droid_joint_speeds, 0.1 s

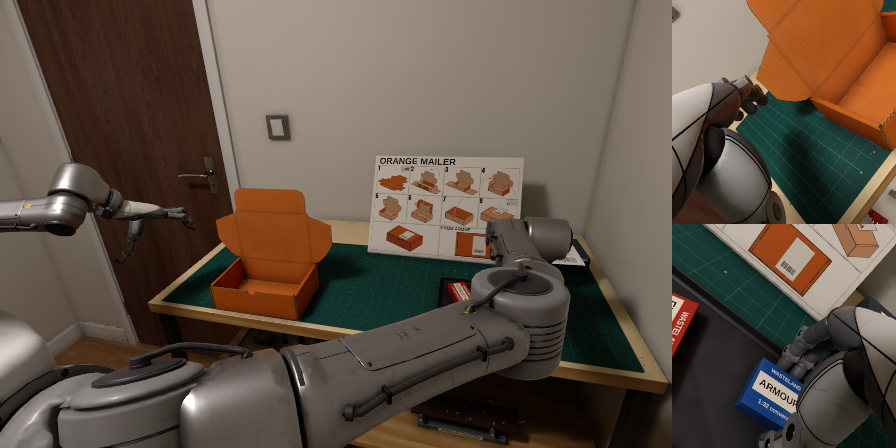R joints 63 63 -65 52 92 -45 -3, 789 -587 869, 0 0 -100, 100 6 0, 59, tips 12 13 134, 24 88 135, 6 88 135, -11 90 131. L joints 66 78 -60 132 59 -62 56, 605 231 1015, 7 0 -100, -93 36 -7, 104, tips 6 39 115, 25 -142 112, 6 -143 112, -12 -143 109. Torso joints 663. Base. Camera -43 -444 1419, 86 30 -41, 29 -95 -7

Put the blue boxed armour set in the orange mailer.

[0.00, -0.01, 0.00, -0.02, 0.00, -0.01, -0.01, 0.43, 0.000, 0.000, 0.000, 0.000, 0.000, 0.000, 0.000, 0.000, 0.000, 0.000, 0.000, 0.000, 0.00, 0.00, 0.00, -0.01, 0.00, 0.00, -0.01, 0.00, 0.000, 0.000, 0.000, 0.000, 0.000, 0.000, 0.000, 0.000, 0.000, 0.000, 0.000, 0.000, -0.001, 0.000, 0.000, 0.00]
